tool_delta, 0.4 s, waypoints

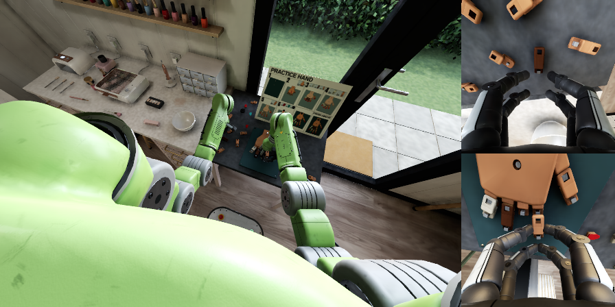R 196 749 347, -4 99 -15, 99 1 -16, 12, tips 19 -13 146, 18 15 146, -18 4 145, -18 -6 145. L -63 745 502, -12 99 7, -56 0 -83, 27, tips 19 22 146, 18 -21 146, -18 -22 146, -18 21 146. Base. Camera 794, 0 90 44, 100 0 0

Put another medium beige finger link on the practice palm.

R504501506500500500488t500521489i500469483m500471481r500529482 L500500500i500500500 B500500500
